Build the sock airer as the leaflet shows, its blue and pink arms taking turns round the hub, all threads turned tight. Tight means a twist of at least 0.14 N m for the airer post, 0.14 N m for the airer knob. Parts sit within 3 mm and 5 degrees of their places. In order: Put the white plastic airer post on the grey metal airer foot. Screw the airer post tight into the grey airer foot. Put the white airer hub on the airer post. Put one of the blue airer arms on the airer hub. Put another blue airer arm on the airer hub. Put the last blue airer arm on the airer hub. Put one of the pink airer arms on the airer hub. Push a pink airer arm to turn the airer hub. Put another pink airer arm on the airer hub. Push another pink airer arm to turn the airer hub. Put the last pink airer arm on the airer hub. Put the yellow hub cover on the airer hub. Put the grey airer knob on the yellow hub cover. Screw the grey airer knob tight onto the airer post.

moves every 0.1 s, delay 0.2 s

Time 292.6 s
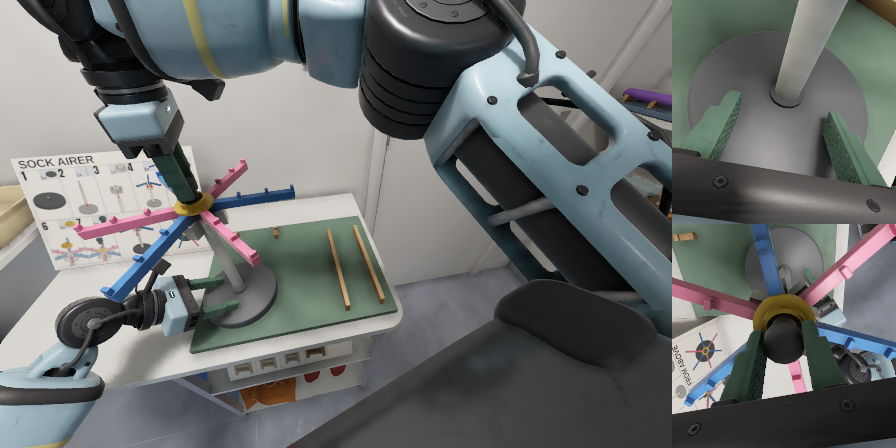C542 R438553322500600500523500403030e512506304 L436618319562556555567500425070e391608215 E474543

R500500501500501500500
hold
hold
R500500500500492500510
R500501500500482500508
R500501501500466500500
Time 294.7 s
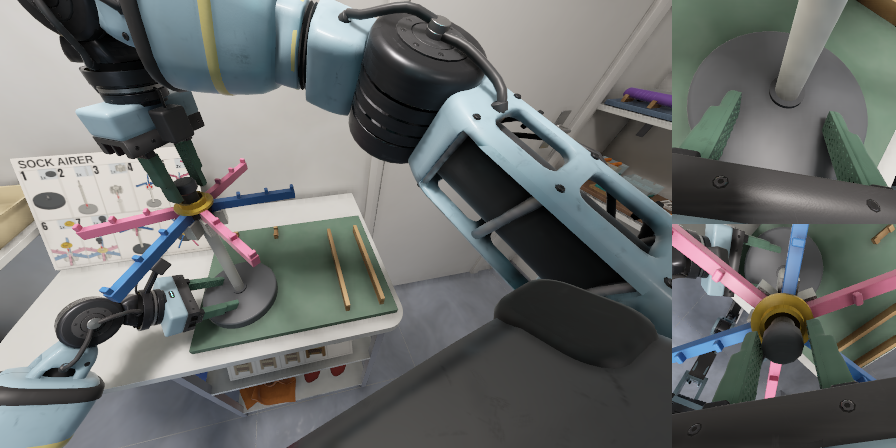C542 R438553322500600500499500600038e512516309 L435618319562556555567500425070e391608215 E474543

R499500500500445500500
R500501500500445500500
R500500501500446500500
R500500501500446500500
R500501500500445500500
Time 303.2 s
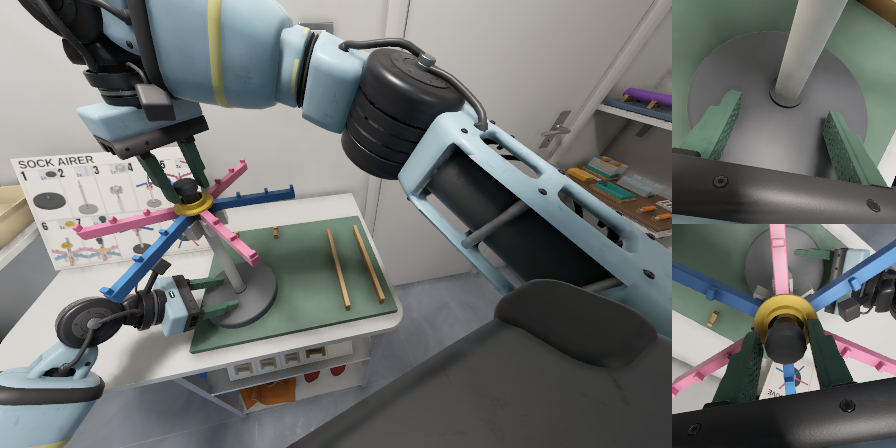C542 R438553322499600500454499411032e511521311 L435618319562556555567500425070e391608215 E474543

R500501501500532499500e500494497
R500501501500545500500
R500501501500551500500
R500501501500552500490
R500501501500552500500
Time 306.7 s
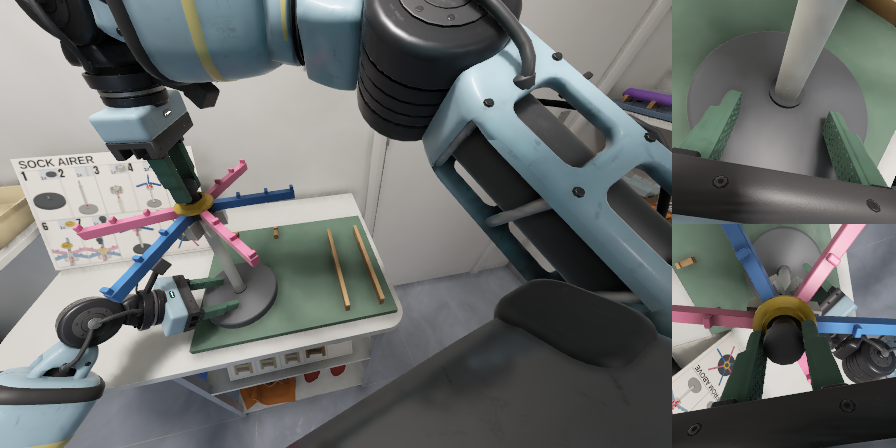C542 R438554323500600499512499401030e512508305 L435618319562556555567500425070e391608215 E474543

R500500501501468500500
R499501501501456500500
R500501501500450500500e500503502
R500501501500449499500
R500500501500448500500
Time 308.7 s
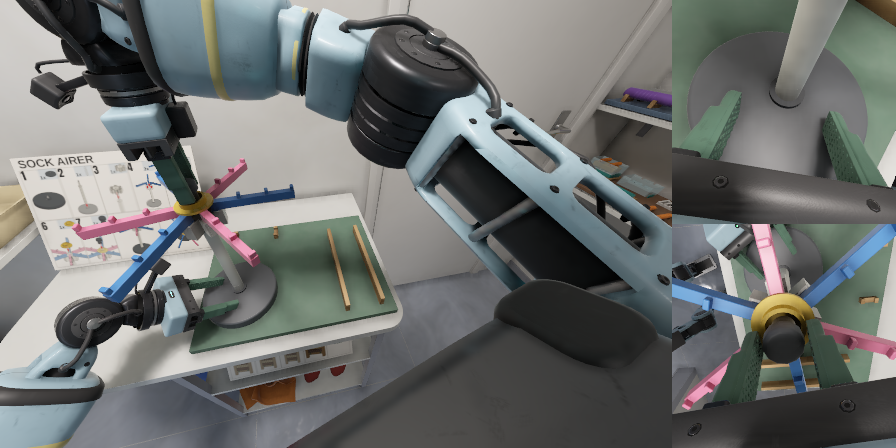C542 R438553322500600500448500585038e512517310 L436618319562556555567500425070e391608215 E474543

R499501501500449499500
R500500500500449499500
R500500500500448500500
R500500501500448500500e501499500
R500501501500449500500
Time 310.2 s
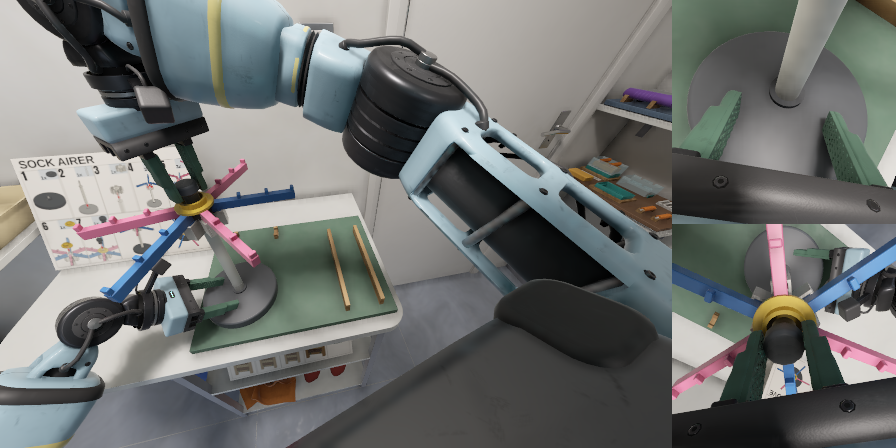C542 R438554322500600500435500424030e511520311 L435618319562556555567500425070e391608215 E474543

R500501501500551500490
R500501501500552500500
R500501501500552500500
R500501501500552500500
R500501501500552500500
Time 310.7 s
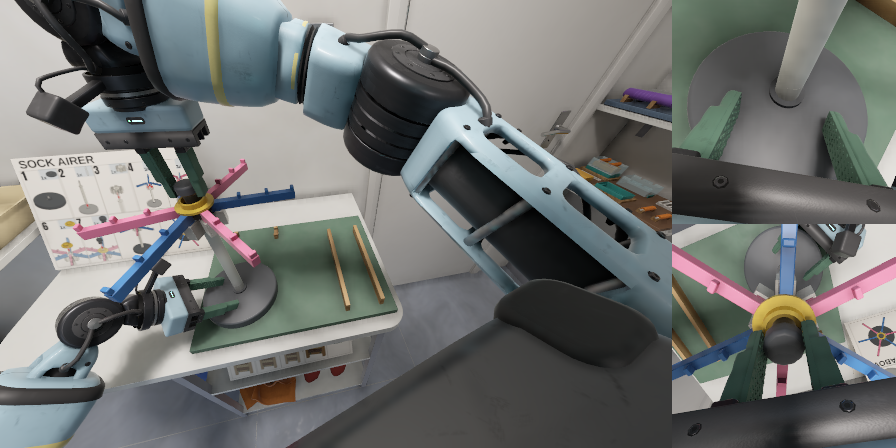C542 R438554322500600500400500509030e511519310 L435618319562556555567500425070e391608215 E474543

R500501501500551500500
R500501501500551500500e502494498
R500501501500552501500
R500501501500552501500
R500501501500552500500
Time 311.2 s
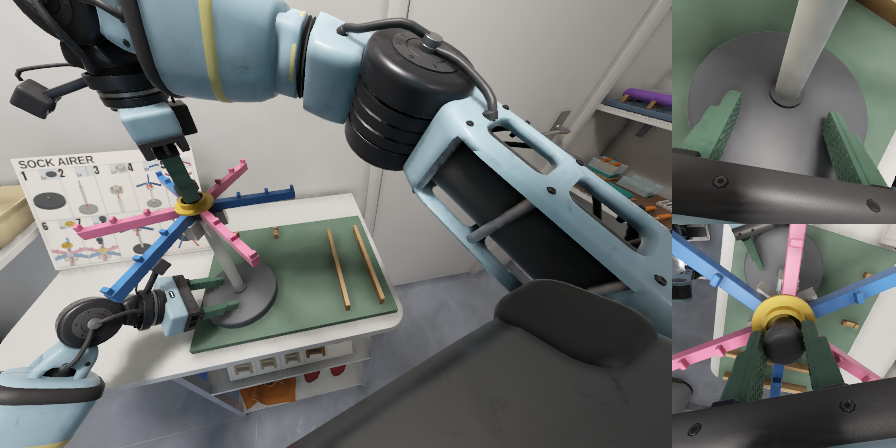C542 R438554322500600500452500588030e512517310 L436618319562556555567500425070e391608215 E474543

R500500501500551500500
R500500501500551500500
R500500501500552500500
R500500500500552500500
R500500500500551500500
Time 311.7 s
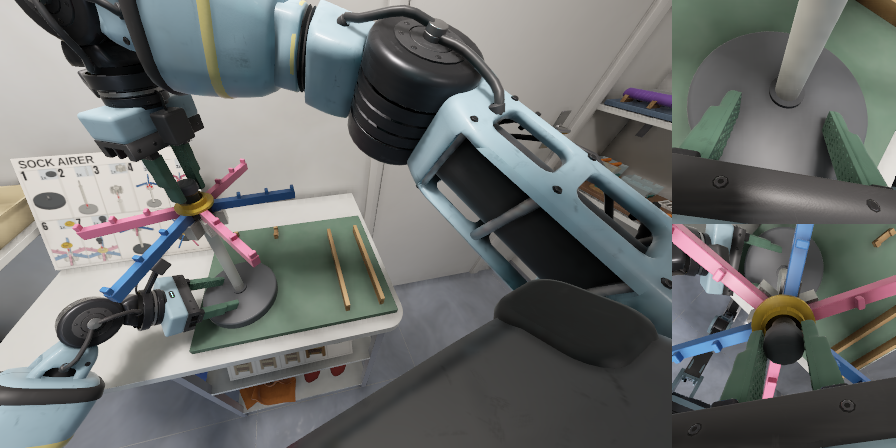C542 R438554323500600500546500589030e512515309 L436618319562556555567500425070e391608215 E474543

R500500501500552500500
R500500500500552500500
R500500500500552500500e502493497
R500500500500551501500
R500500500500551500500
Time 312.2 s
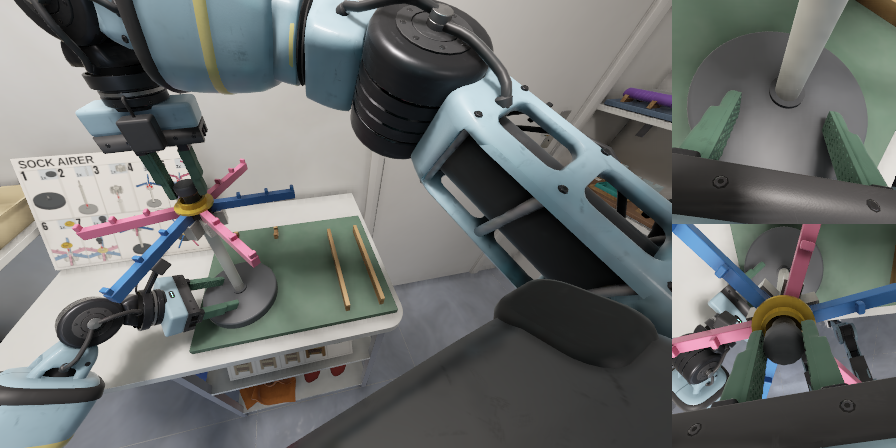C542 R438554323500600500600500502030e512513308 L435618319562556555567500425070e391608215 E474543

R500500500500551500500
R500500500500551501500
R500500501500552501500
R499500500500552500500
R499500500500549500500e500492494
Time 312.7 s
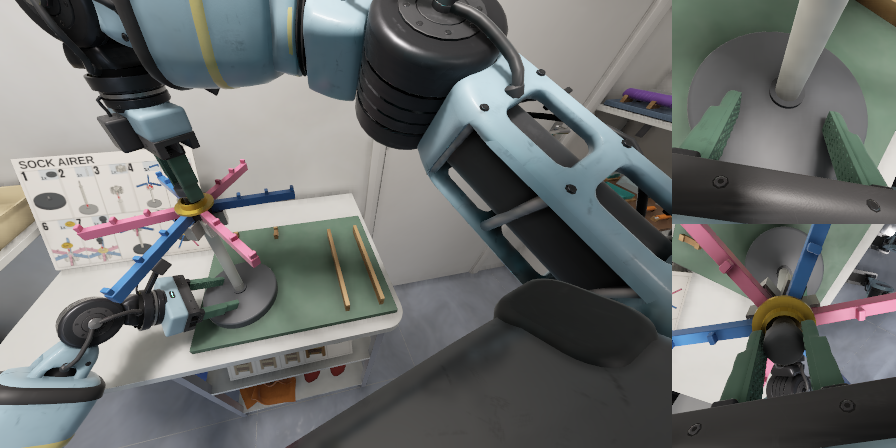C542 R438554323500600500559499419030e512510306 L435618319562556555567500425070e391608215 E474543

R499500501500537501500
R500500501500524501500
R500500501500512500500
hold
hold
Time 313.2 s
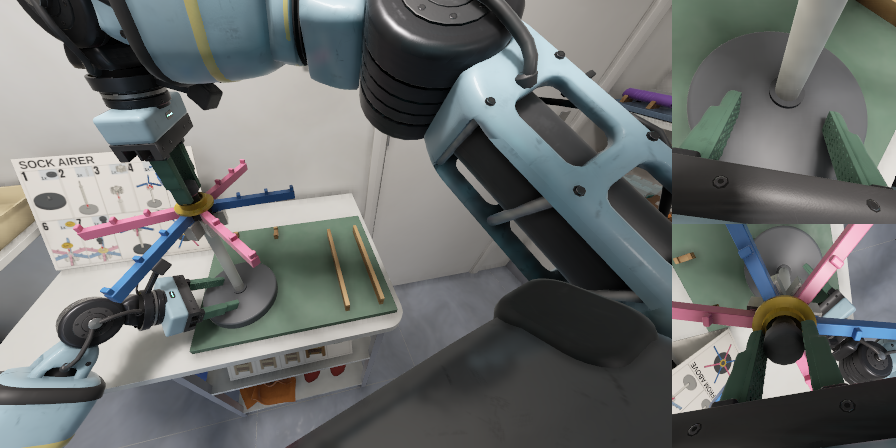C542 R438554323500600499513499401030e512507305 L435618319562556555567500425070e391608215 E474543

hold
R499500500501492500510
R499500500501482500508
R500500501500468500500
R500501501500456500500
R500501501500450500500
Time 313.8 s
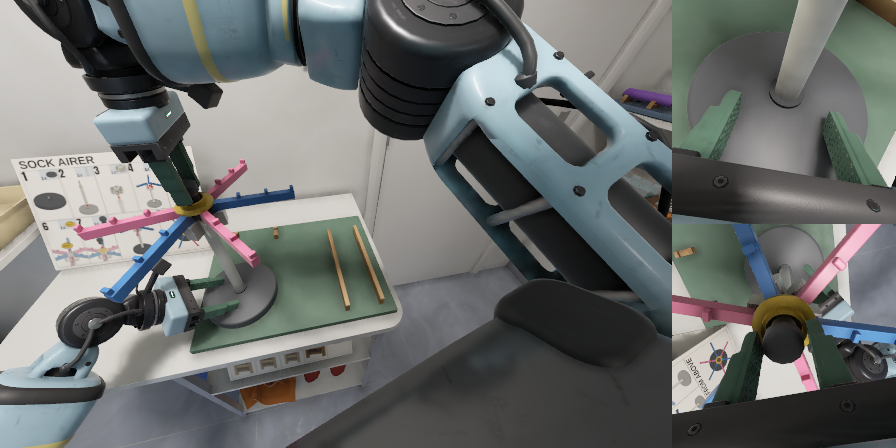C542 R438554323500600500539500408038e512508306 L435618319562556555567500425070e391608215 E474543

R500500500500449500500
R500500501500449500500
R500500501501448500500
R500501500501448500500
R499501500500449499500
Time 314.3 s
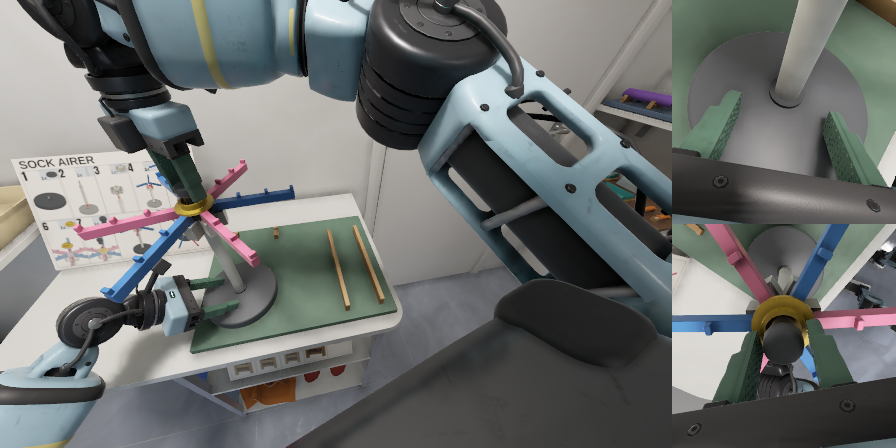C542 R438554323500600500598500479038e513512308 L435618319562556555567500425070e391608215 E474543

R499501501500449499500
R499500500500448500500
R500500501500448500500
R500500501500449500500
R500501500500449500500
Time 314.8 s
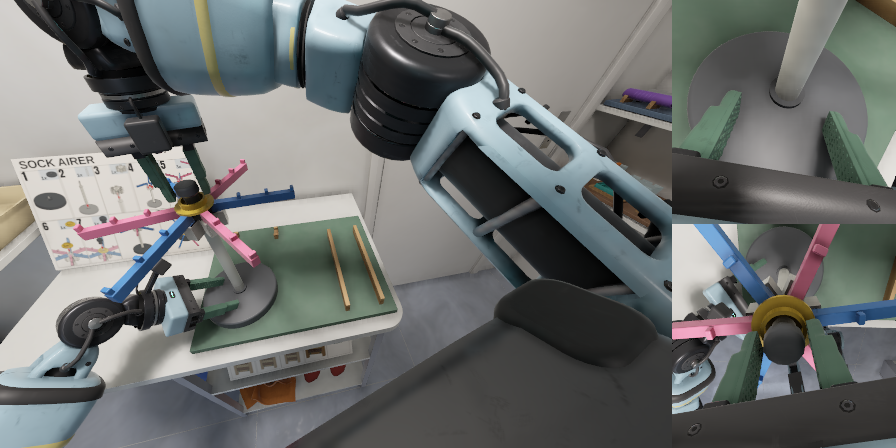C542 R438554323500600500579500562038e512515309 L435618319562556555567500425070e391608215 E474543

R500501500500449500500
R500500501500449500500
R500500501500448500500
R500501500500448500500
R499501500500449500500
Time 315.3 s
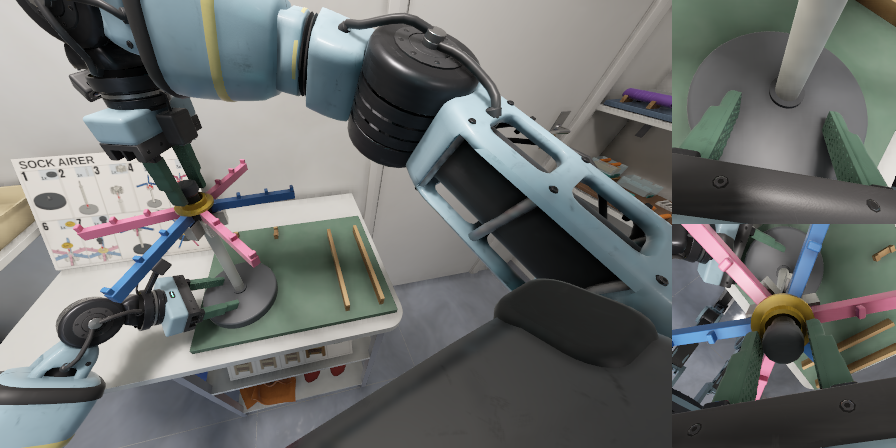C542 R438554323500600500494500600038e512517310 L435618319562556555567500425070e391608215 E474543

R499500501500449500500
R500500501501449500500
R500500500500448500500
R500501500500448499500
R500501501500449499500
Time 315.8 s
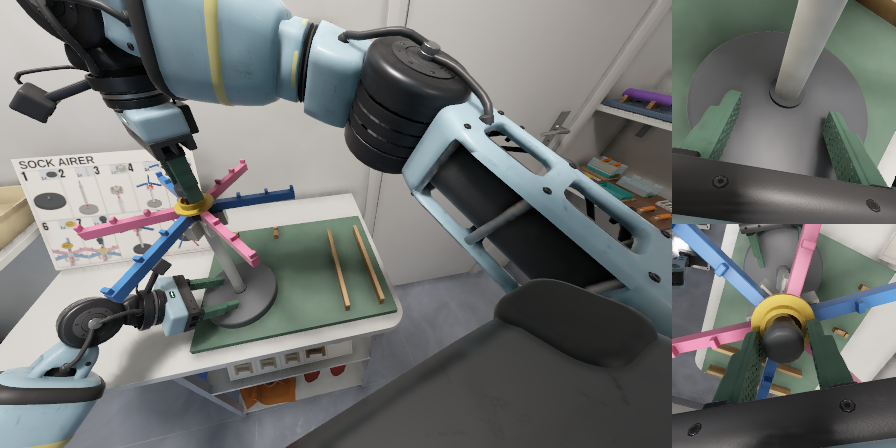C542 R438554323500600500414500551038e511519311 L435618319562556555567500425070e391608215 E474543

R499500501500449500500
R499500501500449500500
R500500500500448500500
R500501500500448500500
R500501501500451500500
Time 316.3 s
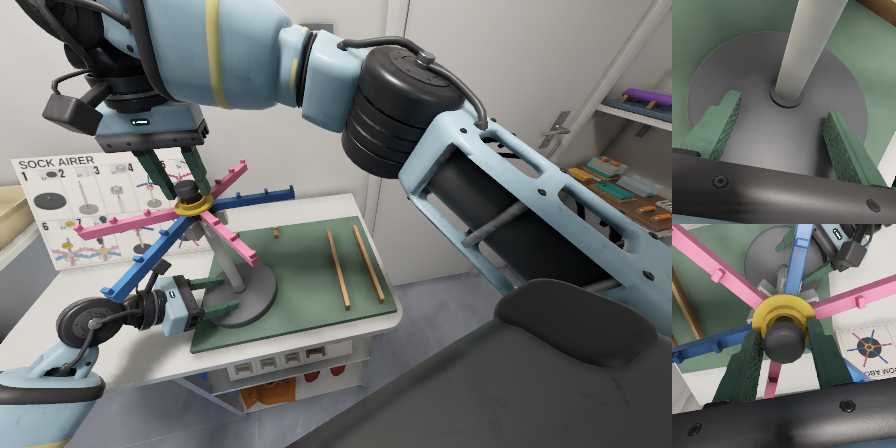C542 R438554323500600500409500458038e511521311 L435618319562556555567500425070e391608215 E474543

R500500501500463500500
R500500500500477500485
R500501500500496500500
R500501501500514500500
R500501501500532500500e501494499
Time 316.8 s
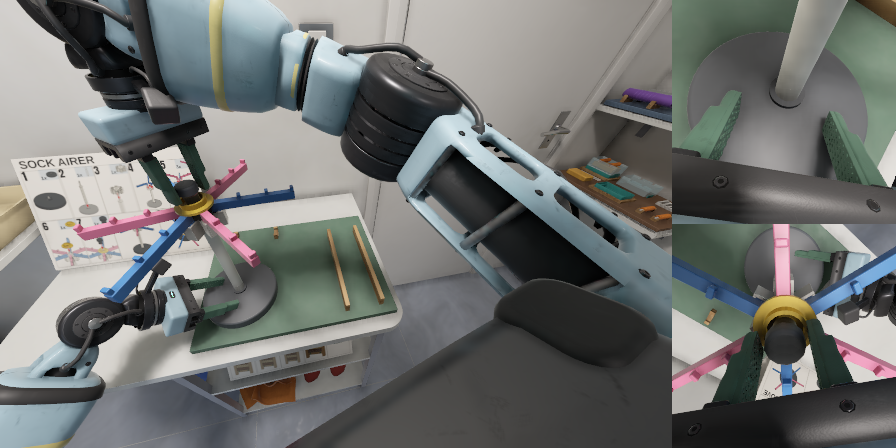C542 R438554322500600500453500412031e511522311 L435618319562556555567500425070e391608215 E474543

R500501501500545500500
R500501501500550500500
R500501501500551500490
R500501501500552500500
R500501501500551500500
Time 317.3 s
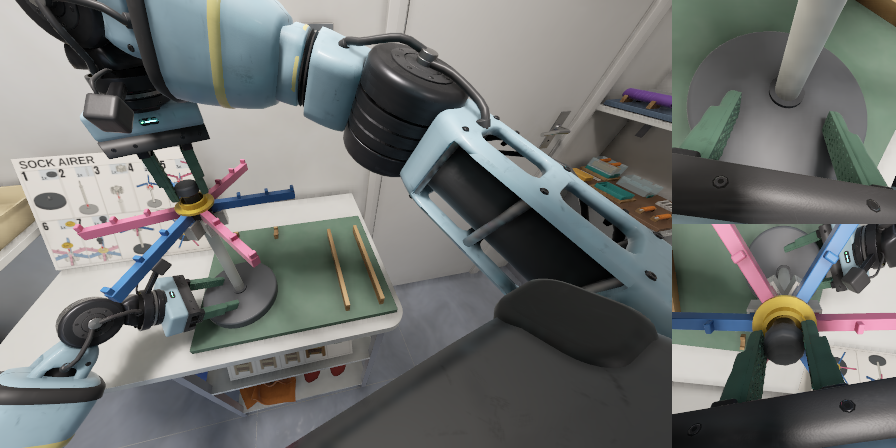C542 R438554322500600500407500462030e511520311 L435618319562556555567500425070e391608215 E474543

R500501501500551500500
R500501501500552500500
R500501501500552500500
R500500501500551500500
R500500501500552500500
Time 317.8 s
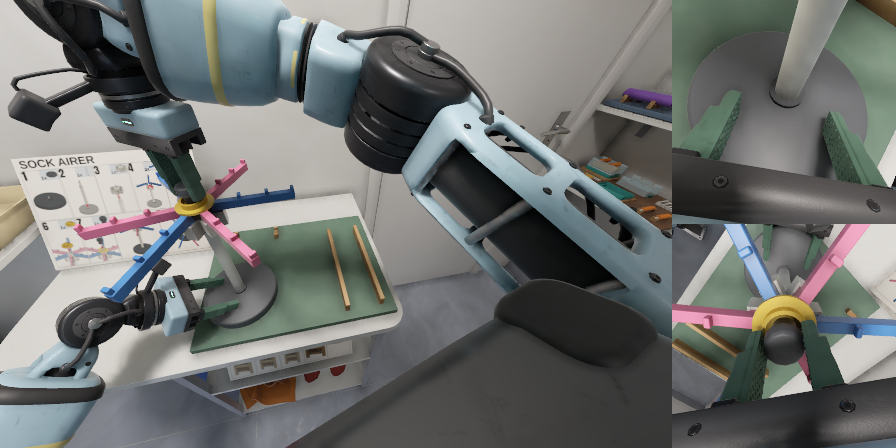C542 R438554322500600500422500563030e511518310 L435618319562556555567500425070e391608215 E474543

R500500501500552501500
R500500501500551501500
R501500501500552500500
R501500501500552500500
R500500501500552500500e502493497
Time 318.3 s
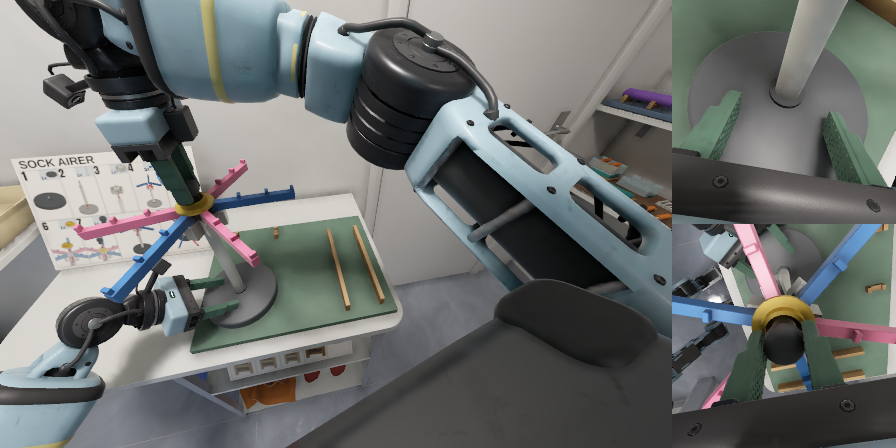C542 R438554322500600500509500600030e512517310 L435618319562556555567500425070e391608215 E474543

R500500501500551500500
R500500500500551500500
R500500500500552500500
R500500500500552500500
R500500500500551500500
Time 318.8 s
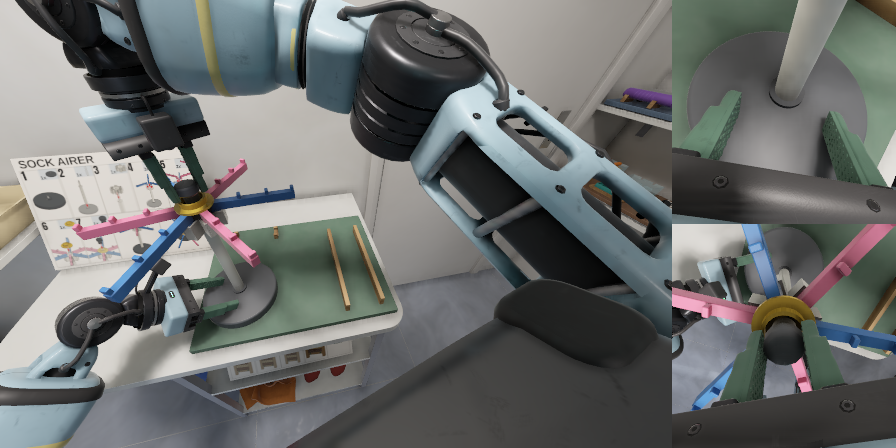C542 R438554322500600500582500557030e512513308 L436618319562556555567500425070e391608215 E474543

R500500500500551500500
R500500500500551500500
R500500500500549500500
R500500500500538501500
R500500500500526501500
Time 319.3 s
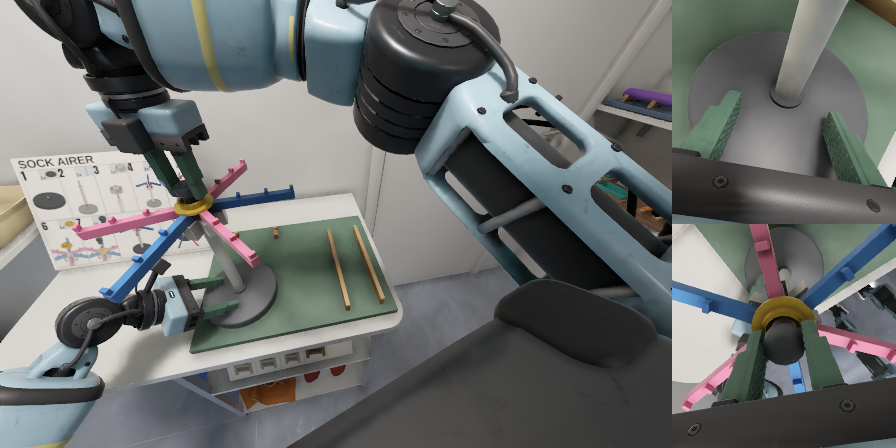C542 R438554322500600500594500465030e512511307 L435618319562556555567500425070e391608215 E474543

R499500500500520500500
R499500500500518500500
R500500500500518501500e501493498
R500500500500519501500
R499500500500519500500
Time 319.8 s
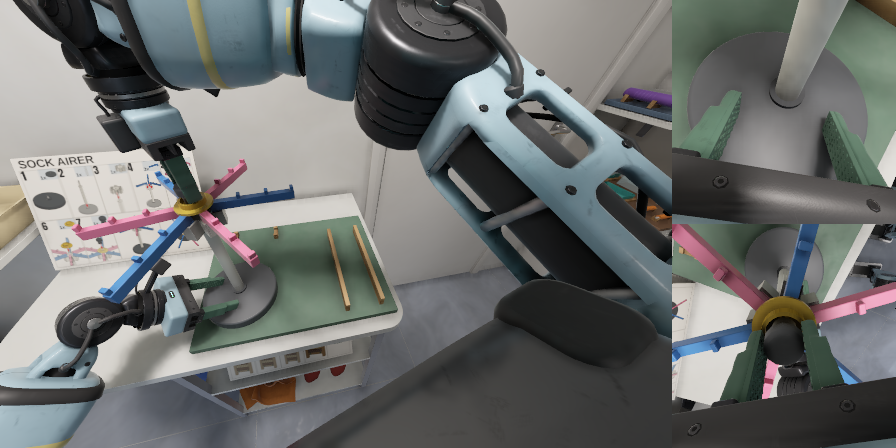C542 R438554322500600500568500427030e512509306 L435618319562556555567500425070e391608214 E474543

R499500501500519500500
R500500501500520500500
R500500501500519500500
R500500501500512500500
hold
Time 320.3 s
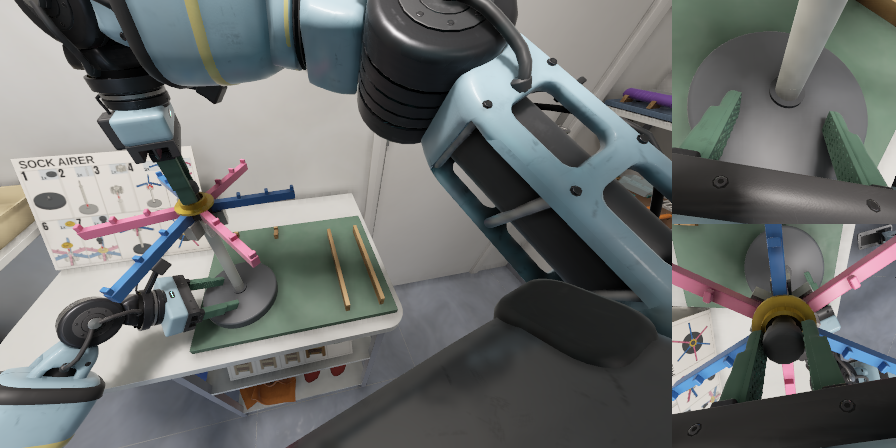C542 R438554323500600500537500407031e512508305 L435618319562556555567500425070e391608215 E474543

hold
R500500500500502500524
hold
hold
hold
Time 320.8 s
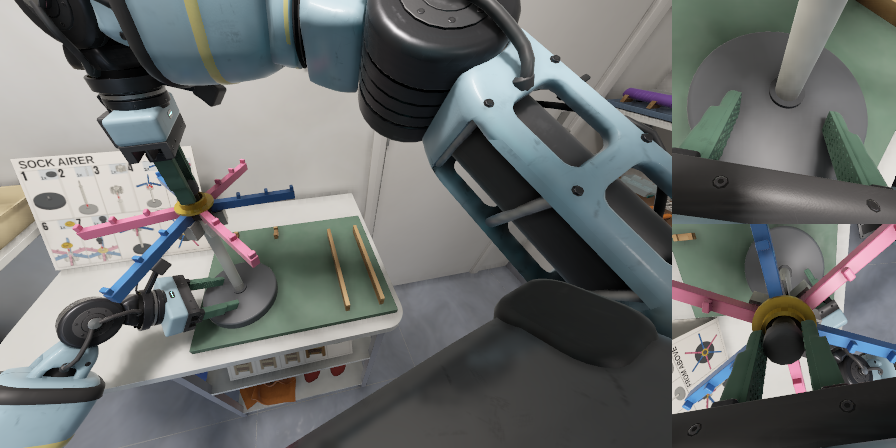C542 R438554322500600500534500406043e513508305 L435618319562556555567500425070e391608215 E474543

R499499501 L500504499
R500490501 L499498498
R501480500500499501500 L496491496
R505475496504496504500 L488489488
R511476493508492507500 L479493478
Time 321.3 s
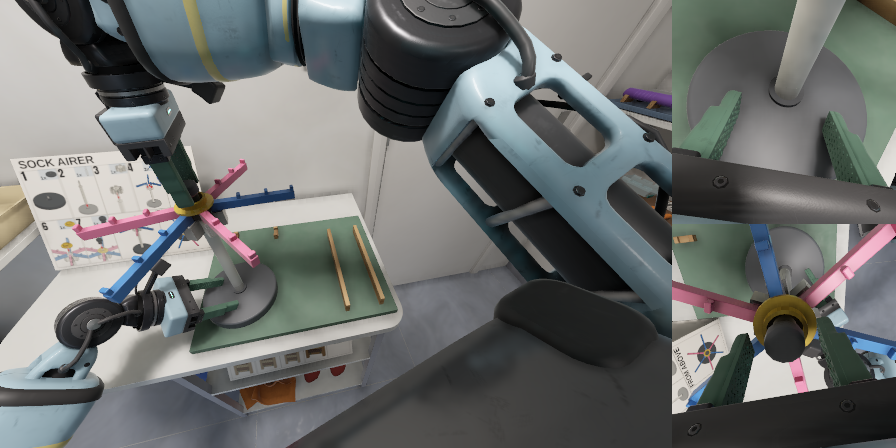C542 R438551323500600500533500406054e512506304 L435617318562556555567500425070e390607214 E474543

R518480489509490509500 L473497472
R522485486509489510500 L470498471
R524490484510488511500 L472497476
R525494484510489510500 L477494481
R524498484509490509500 L484493487
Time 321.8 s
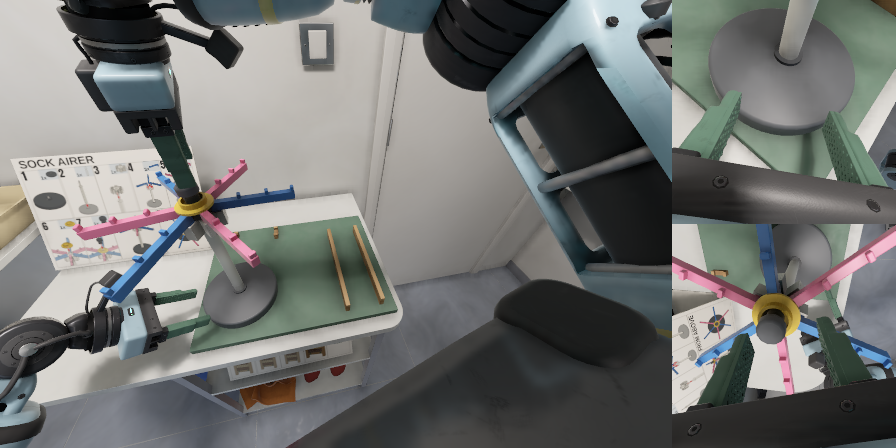C542 R446540317483598513547520414054e535495308 L422614306561557555567500426070e382603200 E474543

R520500485507491508500 L489494492
R515501489505493506500 L494496496
R511502492503495503500
R506502496502498501500
hold
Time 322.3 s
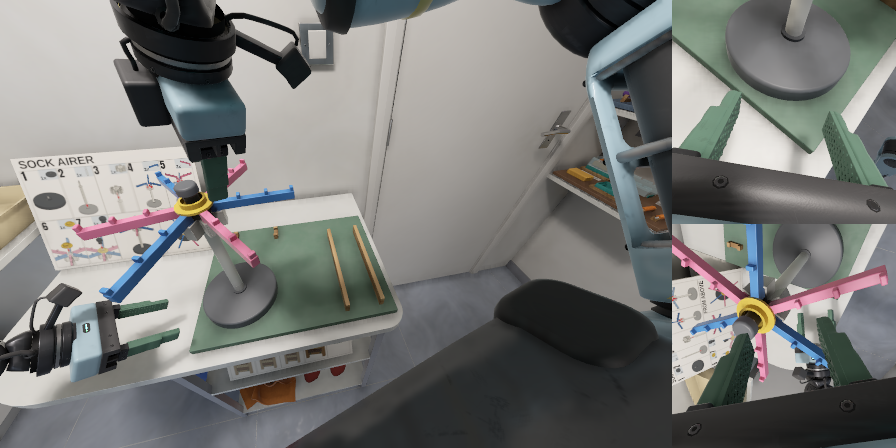C542 R457540310466591523555539426054e553493309 L415611301561556555567500426070e379600195 E474543

R500500500500500500500
hold
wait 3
R500501499 L500501500
hold
hold
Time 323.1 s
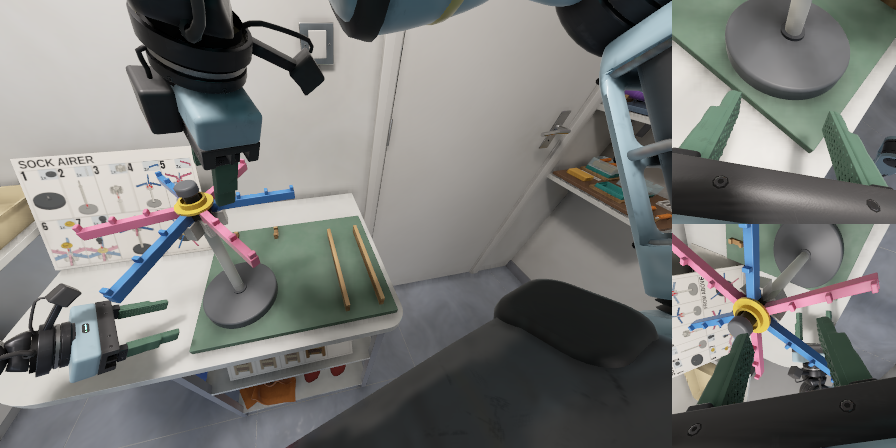C542 R458540309465591524556541427054e553492309 L415611301562556555567500425070e379600195 E474543

hold
hold
hold
hold
hold
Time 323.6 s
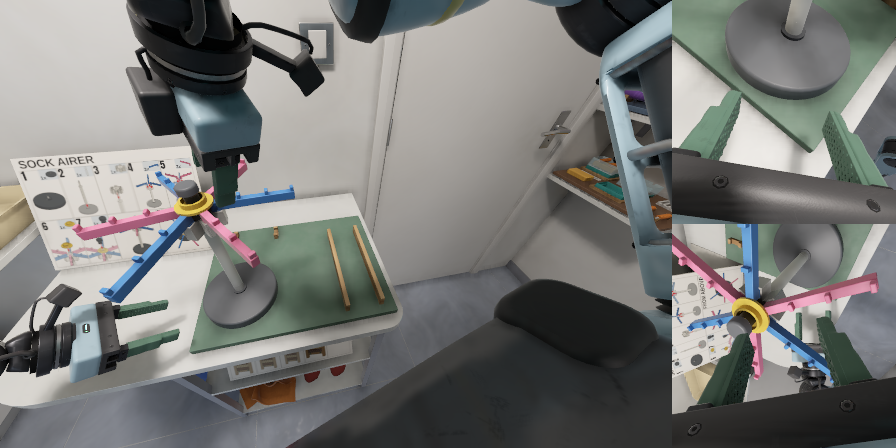C542 R458540309465591524556541427054e553492309 L415612301562556555567500425070e379600195 E474543

hold
hold
hold
hold
hold
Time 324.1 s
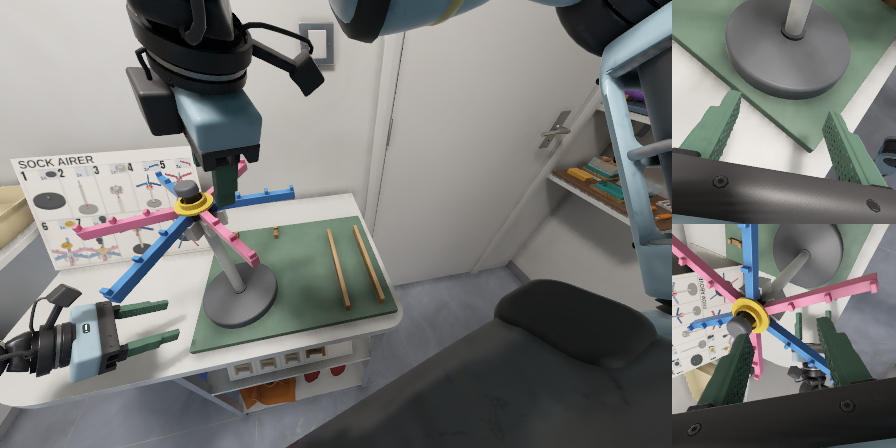C542 R458540309465591524556541427054e553492309 L415612301562556555567500425070e379600195 E474543

done
